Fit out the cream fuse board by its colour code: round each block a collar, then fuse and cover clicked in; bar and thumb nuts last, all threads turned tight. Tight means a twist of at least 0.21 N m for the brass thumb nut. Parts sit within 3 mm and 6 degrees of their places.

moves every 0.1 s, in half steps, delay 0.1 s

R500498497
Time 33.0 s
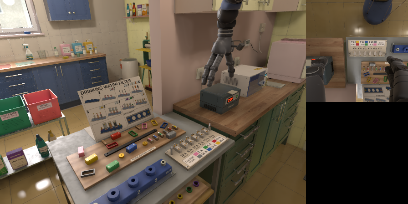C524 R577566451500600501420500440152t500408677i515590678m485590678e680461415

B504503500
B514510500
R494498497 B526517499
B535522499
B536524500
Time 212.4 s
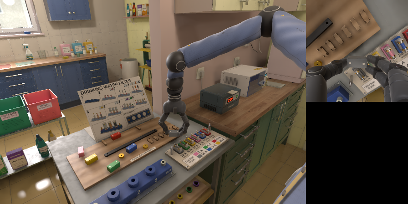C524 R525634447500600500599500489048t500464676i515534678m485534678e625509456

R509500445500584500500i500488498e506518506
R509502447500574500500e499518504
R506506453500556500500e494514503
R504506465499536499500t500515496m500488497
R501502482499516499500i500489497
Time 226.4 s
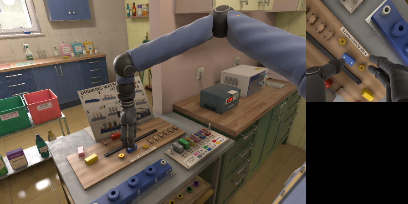C524 R470630426500600500484500401061t500458676i515541678m485541678e570508447

R391498475501540501500e406522459
R391496475501540501500e403500445
R392498477501540501500e403502440
R395502477503538503500e408522445
R406512479503534503500e418538452
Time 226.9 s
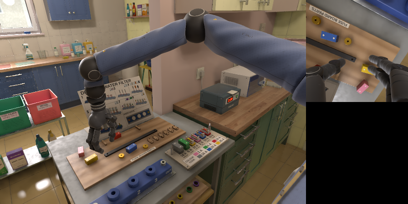C524 R440630420501600500448500415061t500458676i515541678m485541678e543510433

R438524487501524501500e443540467
R469534492501514501500e467540485
R491524497e489524497
hold
hold
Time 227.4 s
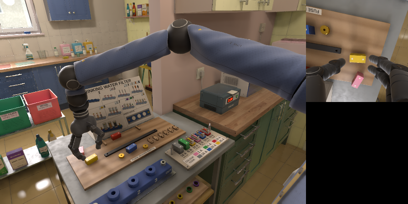C524 R425636417501600500432500427061t500458676i515541678m485541678e529518425

R500498497
R499502496
R497514494
R496526496
R496532496
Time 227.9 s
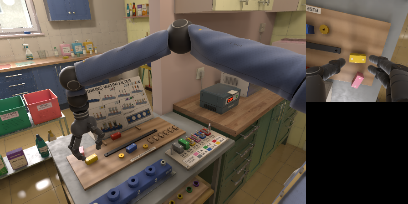C524 R425638417500600500432500427061t500458676i515541678m485541678e529519426

R499530496
R501522496
R501516496
hold
hold
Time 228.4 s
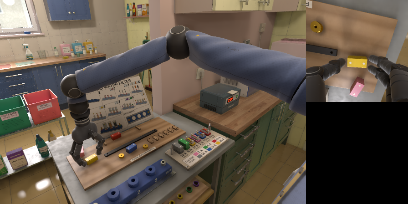C524 R425645417500600500432500427061t500458676i515541678m485541678e528524426

hold
R500498497t500505500i500495500m500495500
hold
Ri500495500m500495500
Rt500505500i500495500m500495500
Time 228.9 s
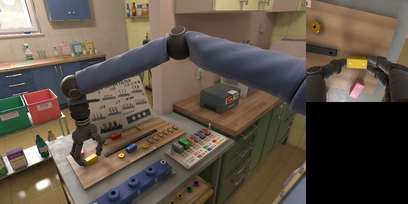C524 R425645417500600500432500427053t500461676i515537678m485537678e528524426

Rt500506499i500495499m500495499
Rt500513497i500490498m500490498
Rt500521494i500484496m500484496
Ri500484496m500484496
R500490497i500483496m500483496
R500476497t500518495i500484496m500484496
R504456499t500517495i500485496m500485496
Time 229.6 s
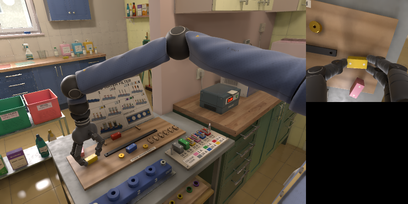C524 R425645417500600500432500427047t500465676i515535678m485535678e528524426

R513436501500498500500t500516496i500486497m500486497e516460501
R537432508500490500500i500487497m500487497
R571448516499478499500
R597470521499468499500t500515496
R607488525499464499500
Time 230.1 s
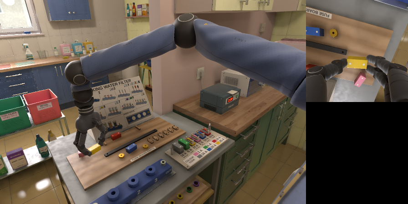C524 R433631419500600501438500421048t500464676i515534678m485535678e537513430

R609498525499462499500i500488497m500488497e590476548
R609500525499462499500e590476542
R608496523499462499500e591478538
R608498523499462499500e591482535
R608498523499462499500e593484531
